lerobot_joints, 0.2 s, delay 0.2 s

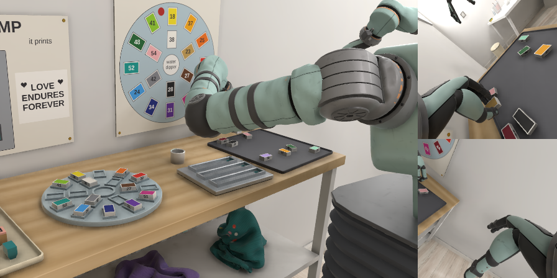R joints 84 91 -51 124 -130 91 -148, 506 -269 1009, 0 0 -100, 100 0 0, 81, tips 13 -10 103, 18 89 104, 3 90 105. L joints 71 36 -40 73 111 -85 -17, 607 66 845, 1 -4 -100, -18 98 -4, 14, tips 13 -27 104, 18 -53 105, 3 -54 105. Torso joints 166. Base. Camera -345 805 1199, 79 -53 -31, -55 -84 5
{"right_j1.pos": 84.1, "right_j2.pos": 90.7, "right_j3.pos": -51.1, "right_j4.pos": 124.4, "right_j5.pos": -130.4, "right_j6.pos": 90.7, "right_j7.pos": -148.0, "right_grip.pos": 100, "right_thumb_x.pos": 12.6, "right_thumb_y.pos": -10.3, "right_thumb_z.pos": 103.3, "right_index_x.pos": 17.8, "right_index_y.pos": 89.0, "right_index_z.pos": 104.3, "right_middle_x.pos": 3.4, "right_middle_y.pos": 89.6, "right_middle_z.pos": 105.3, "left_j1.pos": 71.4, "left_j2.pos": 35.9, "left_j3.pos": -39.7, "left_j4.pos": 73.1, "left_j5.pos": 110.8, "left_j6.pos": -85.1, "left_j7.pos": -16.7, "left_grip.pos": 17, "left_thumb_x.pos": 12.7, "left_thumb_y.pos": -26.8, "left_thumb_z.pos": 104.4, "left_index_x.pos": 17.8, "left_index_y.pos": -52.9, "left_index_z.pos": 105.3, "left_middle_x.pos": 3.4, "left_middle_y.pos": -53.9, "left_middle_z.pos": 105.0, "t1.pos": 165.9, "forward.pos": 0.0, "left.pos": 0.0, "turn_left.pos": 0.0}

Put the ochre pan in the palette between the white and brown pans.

{"right_j1.pos": 84.1, "right_j2.pos": 90.7, "right_j3.pos": -51.1, "right_j4.pos": 124.5, "right_j5.pos": -130.4, "right_j6.pos": 90.7, "right_j7.pos": -147.9, "right_grip.pos": 100, "right_thumb_x.pos": 12.6, "right_thumb_y.pos": -10.3, "right_thumb_z.pos": 103.3, "right_index_x.pos": 17.8, "right_index_y.pos": 89.0, "right_index_z.pos": 104.3, "right_middle_x.pos": 3.4, "right_middle_y.pos": 89.6, "right_middle_z.pos": 105.3, "left_j1.pos": 65.3, "left_j2.pos": 48.3, "left_j3.pos": -38.3, "left_j4.pos": 90.5, "left_j5.pos": 103.5, "left_j6.pos": -79.1, "left_j7.pos": 2.4, "left_grip.pos": 1, "left_thumb_x.pos": 14.7, "left_thumb_y.pos": -43.4, "left_thumb_z.pos": 98.9, "left_index_x.pos": 17.3, "left_index_y.pos": -41.0, "left_index_z.pos": 101.3, "left_middle_x.pos": 3.6, "left_middle_y.pos": -49.0, "left_middle_z.pos": 103.1, "t1.pos": 165.9, "forward.pos": 0.1, "left.pos": 0.0, "turn_left.pos": 0.0}
